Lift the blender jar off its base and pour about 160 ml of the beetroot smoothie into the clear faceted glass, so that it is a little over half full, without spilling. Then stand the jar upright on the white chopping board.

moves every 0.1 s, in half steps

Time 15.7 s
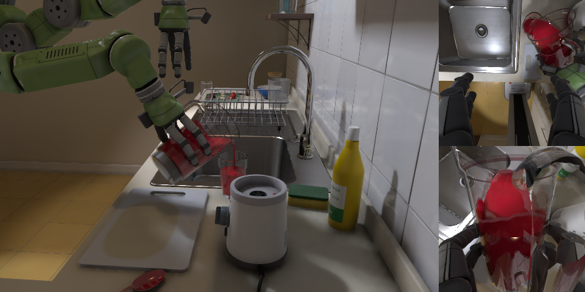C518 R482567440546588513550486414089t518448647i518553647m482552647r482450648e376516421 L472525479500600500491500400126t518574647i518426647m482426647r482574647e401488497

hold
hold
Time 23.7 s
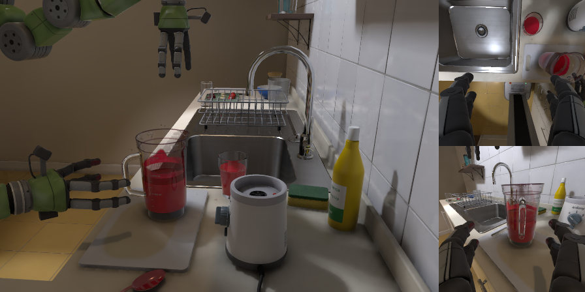C518 R441575418577509563564500423126t518429647i518571646m482571647r482429647e327554416 L472525479500600500491500400126t518574647i518426647m482426647r482574647e402488497

hold
hold
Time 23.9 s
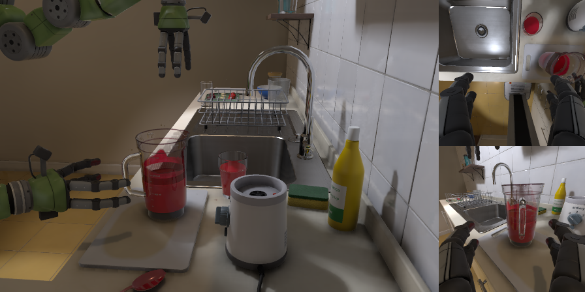C518 R441575419577509563564500423126t518429647i518571646m482571647r482429647e327554416 L472525479500600500491500400126t518574647i518426647m482426647r482574647e401488497

hold
hold
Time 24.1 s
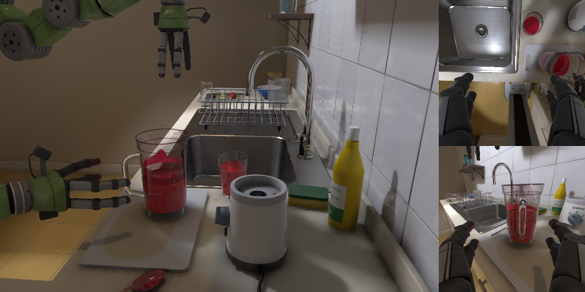C518 R441575419577509563564500423126t518429647i518571646m482571647r482429647e327554416 L472525479500600500491500400126t518574647i518426647m482426647r482574647e401488496

hold
hold
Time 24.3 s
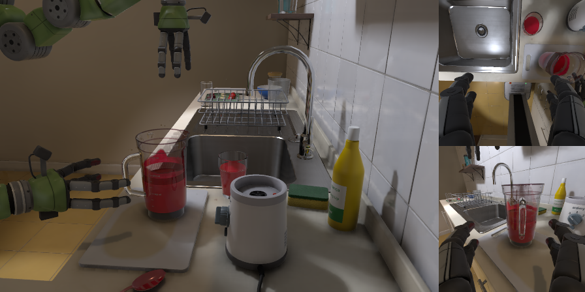C518 R441575419577508563564500423126t518429647i518571646m482571647r482429647e327554416 L472525479500600500491500400126t518574647i518426647m482426647r482574647e401488496

hold
hold
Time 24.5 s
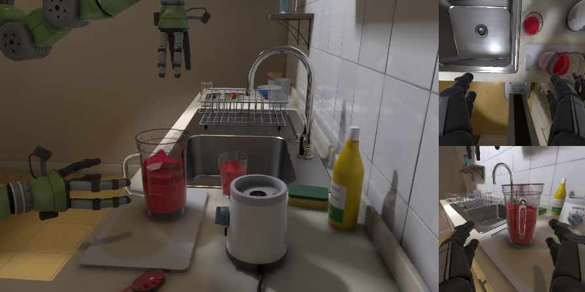C518 R441575419577508563564500423126t518429647i518571646m482571647r482429647e327554416 L472525479500600500491500400126t518574647i518426647m482426647r482574647e401488496

hold
hold
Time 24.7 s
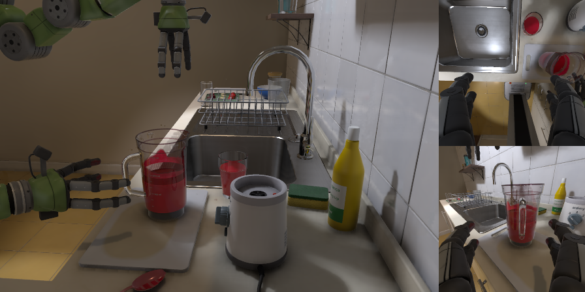C518 R441575419577508563564500423126t518429647i518571646m482571647r482429647e327554416 L472525479500600500491500400126t518574647i518426647m482426647r482574647e401488497

R500500502
hold
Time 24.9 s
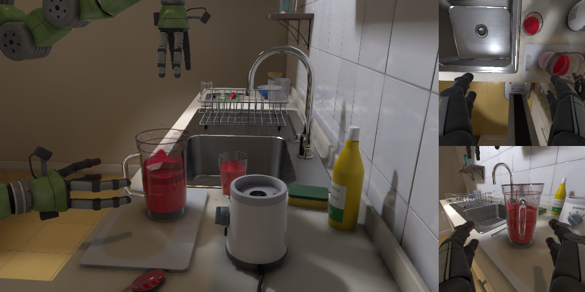C518 R442575419577508563564500423126t518429647i518571646m482571647r482429647e327554415 L472525479500600500491500400126t518574647i518426647m482426647r482574647e401488497

hold
R496498501
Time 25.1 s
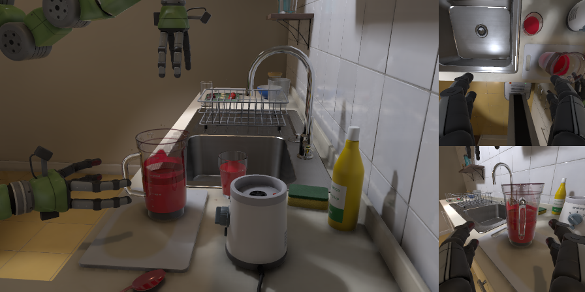C518 R442575419577508563564500423126t518429647i518571646m482571647r482429647e327554415 L472525479500600500491500400126t518574647i518426647m482426647r482574647e401488497

hold
hold
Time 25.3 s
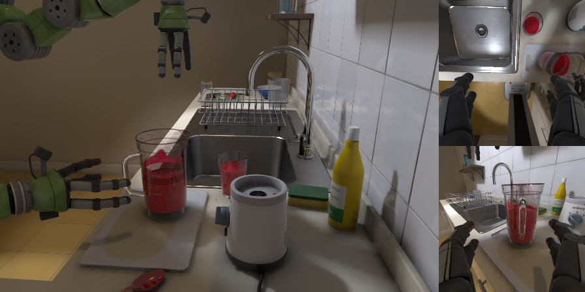C518 R441575419577508563564500423126t518429647i518571646m482571647r482429647e327554416 L472525479500600500491500400126t518574647i518426647m482426647r482574647e401488497

hold
hold
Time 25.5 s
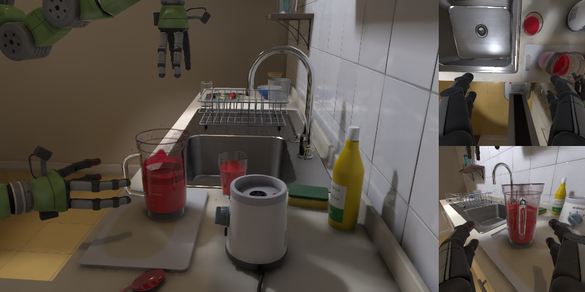C518 R441575419577508563564500423126t518429647i518571646m482571647r482429647e327554416 L472525479500600500491500400126t518574647i518426647m482426647r482574647e401488497

done
